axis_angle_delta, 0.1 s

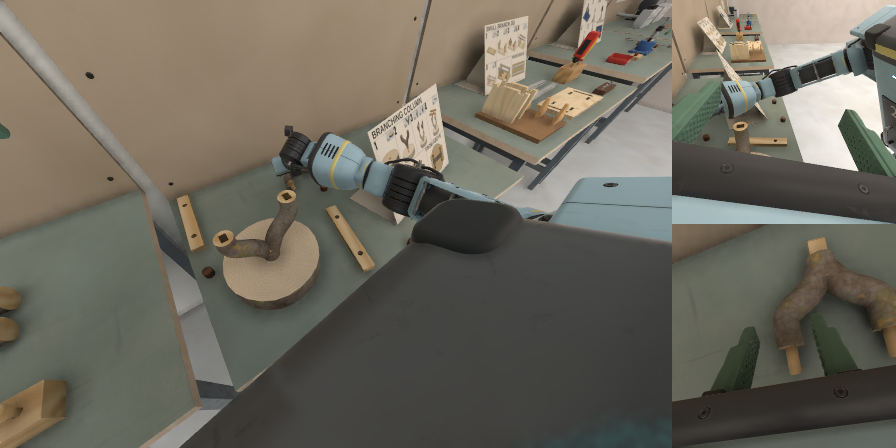R 765 -345 73, 64 -15 -75, -23 -97 0, 49. L 463 74 454, -27 -96 -7, -94 28 -21, 110. Base. Head -41 51. Camera 178 -50 564, 47 -41 -78, -66 -75 0

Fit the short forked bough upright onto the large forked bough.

right position: 0.6 0.0 -2.6; gripper: 4.4
left position: 0.0 0.0 0.0
